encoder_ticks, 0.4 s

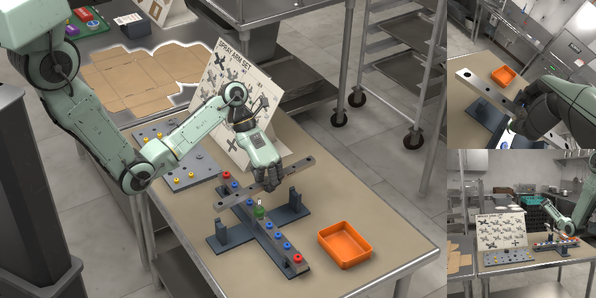R joints 23 15 97 -39 -109 80, 479 -301 158, 1 0 -100, -45 -89 0, 26, tips 19 32 148, 31 77 150, 8 77 150, -13 51 67. Torso joints 829. Base. Camera -636 -864 1265, 66 42 -62, 50 -86 -4
2306,2215,3146,1601,810,2964,26,19,32,148,31,77,150,8,77,150,-13,51,67,829,0,0,2048

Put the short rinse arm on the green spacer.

2313,2176,3173,1596,795,2995,11,21,57,140,29,64,146,7,64,145,-13,51,67,829,0,0,2048
